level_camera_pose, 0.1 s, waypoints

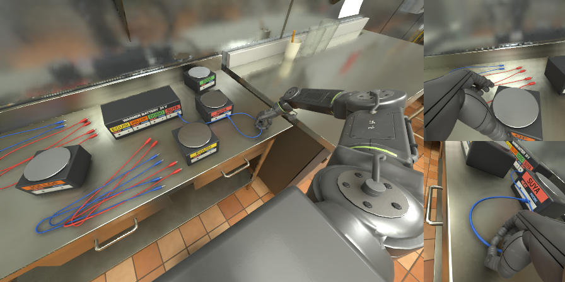R 241 550 513, -3 99 -13, -98 0 20, 0, tips 15 32 91, 16 43 92, 6 36 57, -8 33 51, -17 33 46. L -568 344 179, 33 84 43, 77 3 -64, 81, tips 13 10 103, 18 -89 104, 3 -90 105, -11 -90 102, -24 -88 86. Base. Head -30 51. Camera 555, 0 78 62, 100 0 0
R560638378497599487402500520000t500500500i500500500m500500500r500500500l500500500 L358586295533584543577503436081t500500500i500500500m500500500r500500500l500500500 B500500500 E500500

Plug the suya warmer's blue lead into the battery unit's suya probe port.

R563636364497599487402500519001t501507497i502494496m500501497r500500498l500501498 L358586295533584542576503435081
